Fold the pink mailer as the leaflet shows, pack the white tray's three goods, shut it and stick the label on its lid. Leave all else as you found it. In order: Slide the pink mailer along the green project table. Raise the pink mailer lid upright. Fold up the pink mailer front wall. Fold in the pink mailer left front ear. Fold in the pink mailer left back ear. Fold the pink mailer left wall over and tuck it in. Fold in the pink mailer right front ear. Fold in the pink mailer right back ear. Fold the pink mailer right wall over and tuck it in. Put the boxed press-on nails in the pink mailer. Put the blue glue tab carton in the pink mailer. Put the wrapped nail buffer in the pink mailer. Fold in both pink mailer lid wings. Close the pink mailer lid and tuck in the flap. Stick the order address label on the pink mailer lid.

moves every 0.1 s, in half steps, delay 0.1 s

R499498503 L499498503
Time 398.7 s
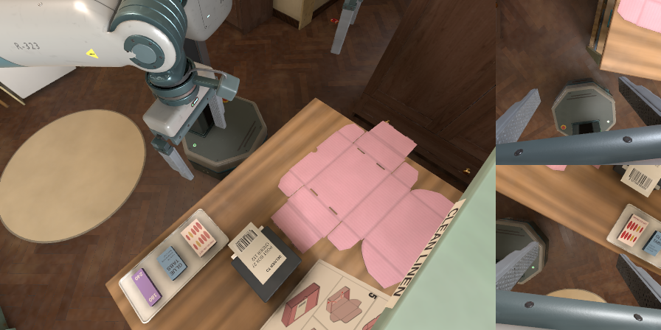C563 R473608314500600500456500410128e389541324 L564612406500600500456500410128e583564487

B500497495
B501491483
B502482467
B503473452
B503466441
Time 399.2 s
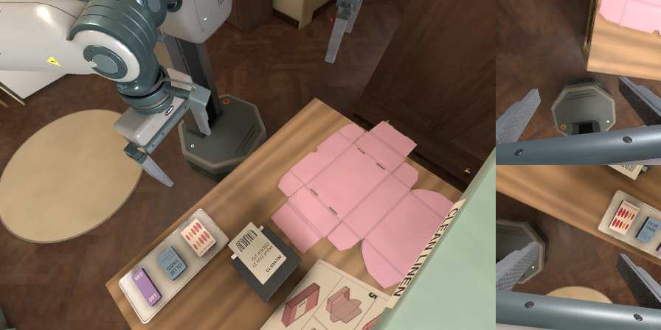C563 R461608308500600500450500414128e380541323 L557612394499600500450499414128e582564476

B503463435
B503462433
B502464434
B502468441
B502474452
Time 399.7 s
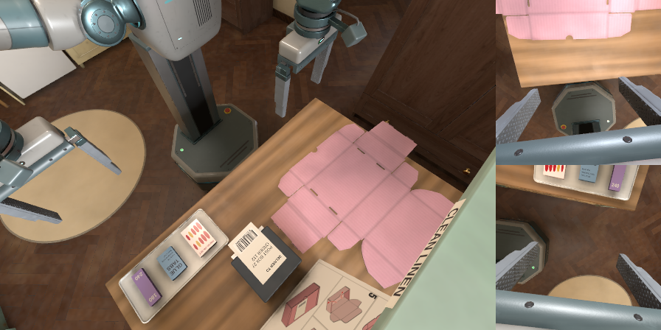C563 R410609289500600501430501429128e336541325 L524612348500600501430500429128e570563424

B502482466
B501491482
hold
hold
hold
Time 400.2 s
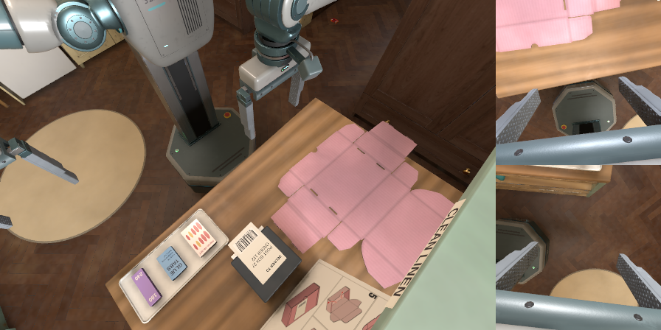C563 R392608287500600500424500435128e318541329 L511612336500600500424500435128e561564403

hold
hold
hold
hold
hold
